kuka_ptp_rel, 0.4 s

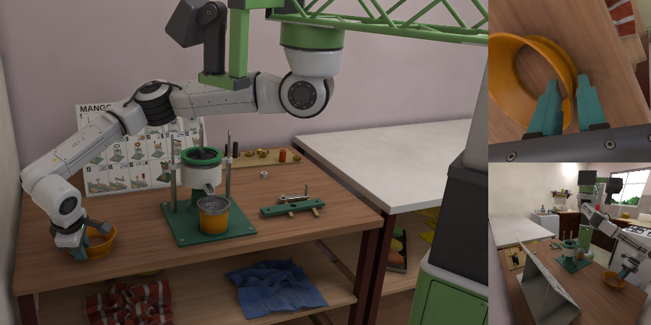R joints -20 82 -111 66 -106 88 -127, 710 378 34, 27 -35 -90, -56 70 -44, 21. Torso joints 407. Base. Camera -175 910 703, 55 -74 -40, -79 -61 4

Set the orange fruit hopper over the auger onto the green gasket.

PTP_REL {A1 -0.01, A2 -0.03, A3 -0.04, A4 0.04, A5 0.01, A6 0.01, A7 0.07}
GRIP(0.0)
